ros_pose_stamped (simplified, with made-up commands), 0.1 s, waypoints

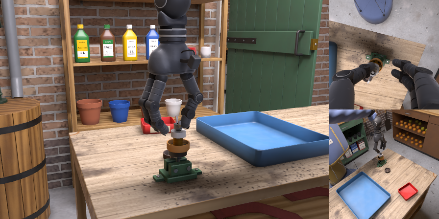R 663 37 152, 0 0 -100, 23 97 0, 43, tips 0 -34 177, 15 31 179, -15 31 178. Camera 177 543 352, 69 -68 -24, -70 -71 0
pose: {position: {x: 0.6627, y: 0.0365, z: 0.1518}, orientation: {x: -0.117, y: -0.993, z: 0.001, w: 0.002}}
gripper: {position: 0.0425}
thumb: {thumb_x: 0.0000, thumb_y: -0.0344, thumb_z: 0.1772}
index: {index_x: 0.0152, index_y: 0.0307, index_z: 0.1785}
middle: {middle_x: -0.0152, middle_y: 0.0307, middle_z: 0.1783}

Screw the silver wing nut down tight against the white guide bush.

pose: {position: {x: 0.6749, y: 0.0504, z: 0.1521}, orientation: {x: -0.117, y: -0.993, z: 0.000, w: 0.004}}
gripper: {position: 0.0399}
thumb: {thumb_x: 0.0000, thumb_y: -0.0319, thumb_z: 0.1767}
index: {index_x: 0.0152, index_y: 0.0311, index_z: 0.1784}
middle: {middle_x: -0.0152, middle_y: 0.0302, middle_z: 0.1782}
